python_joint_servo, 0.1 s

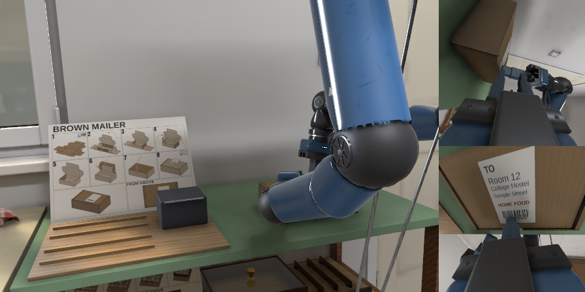R joints -25 11 90 13 -99 28, 445 13 86, -8 21 -97, -1 -98 -21, 0. L joints 1 -26 92 110 -42 -26, 404 78 108, 78 -63 -9, 11 0 99, 30. Torso joints 746. Base. Camera -428 517 376, 95 -27 -17, -28 -96 -4
right.servo_j([-0.441, 0.190, 1.568, 0.232, -1.735, 0.486])
right.gripper.move(0.000)
left.servo_j([0.014, -0.452, 1.614, 1.912, -0.742, -0.452])
left.gripper.move(0.030)
torso.move(0.746)
base.move(0.000, 0.000, 0.000)

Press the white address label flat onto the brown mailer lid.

right.servo_j([-0.441, 0.192, 1.554, 0.232, -1.727, 0.483])
left.servo_j([0.015, -0.450, 1.613, 1.909, -0.742, -0.448])
